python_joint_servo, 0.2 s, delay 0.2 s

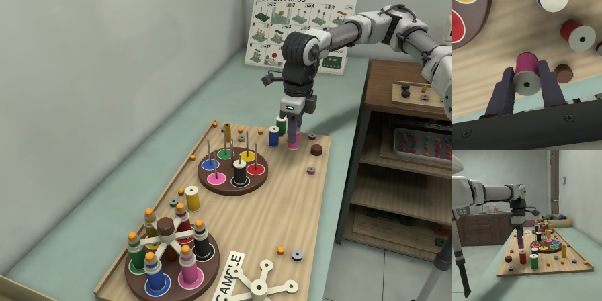R joints 63 95 -82 131 -80 93 -111, 598 18 92, 0 0 -100, 0 -100 0, 28. Torso joints 523. Base. Camera 406 742 576, 39 -71 -58, -89 -45 -5
arm.servo_j([1.100, 1.665, -1.426, 2.284, -1.404, 1.620, -1.945])
arm.gripper.move(0.028)
torso.move(0.523)
base.move(0.000, 0.000, 0.000)

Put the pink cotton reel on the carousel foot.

arm.servo_j([0.883, 1.773, -1.323, 2.059, -1.275, 1.689, -1.922])
arm.gripper.move(0.000)
